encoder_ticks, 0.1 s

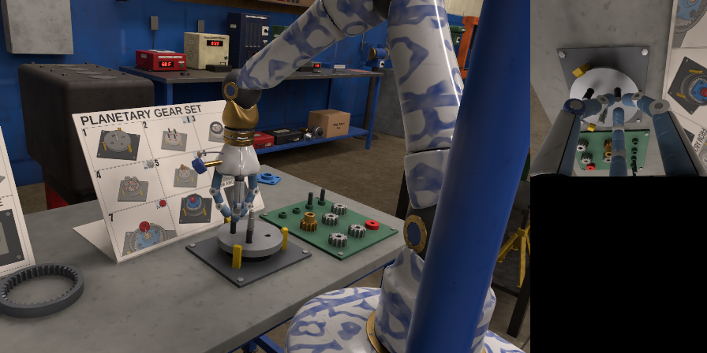R joints 13 25 35 110 -18 50 47, 471 112 82, 1 0 -100, 96 -28 1, 13, tips 0 -14 146, 12 7 146, -14 8 146. Torso joints 505. Base. Camera -254 447 444, 83 -46 -33, -46 -88 7
2199,2329,2444,3299,1841,2620,2584,13,0,-14,146,12,7,146,-14,8,146,505,0,0,2048

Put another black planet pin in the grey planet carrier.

2243,2329,2455,3239,1851,2680,2571,26,0,-21,147,18,11,147,-19,11,146,505,0,0,2048
